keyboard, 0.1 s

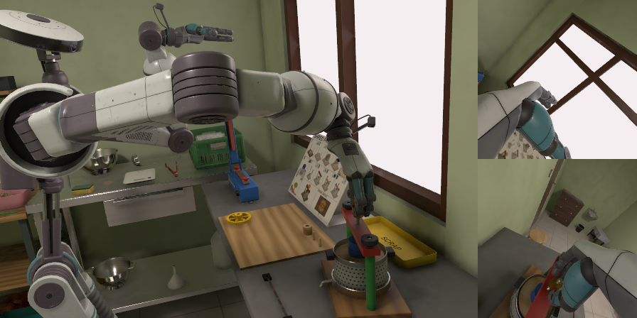R 257 389 889, -1 100 2, 2 2 -100, 32, tips 22 32 153, 33 84 155, 9 84 154. L -54 -89 1430, 92 17 -36, -36 -3 -93, 119, tips 21 14 152, 30 -130 154, 6 -130 154. Base. Camera 631, -3 26 97, 99 11 0

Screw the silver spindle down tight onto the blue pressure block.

R> q12
